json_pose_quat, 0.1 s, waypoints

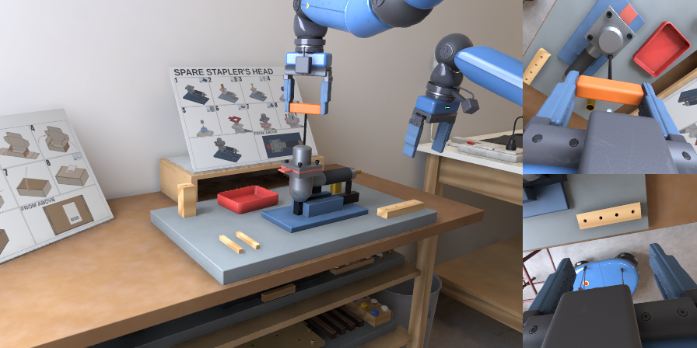R 524 -169 203, 20 0 -98, -3 -100 0, 94. L 693 52 291, 0 0 -100, 86 52 0, 75. Base. Camera -102 741 419, 79 -56 -27, -58 -82 2
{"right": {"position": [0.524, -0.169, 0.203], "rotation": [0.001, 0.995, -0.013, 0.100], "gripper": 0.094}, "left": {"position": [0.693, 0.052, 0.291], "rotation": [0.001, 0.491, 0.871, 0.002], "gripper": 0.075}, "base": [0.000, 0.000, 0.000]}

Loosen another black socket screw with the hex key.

{"right": {"position": [0.525, -0.169, 0.203], "rotation": [0.001, 0.996, -0.014, 0.093]}, "left": {"rotation": [0.000, 0.238, 0.971, -0.001], "gripper": 0.065}}
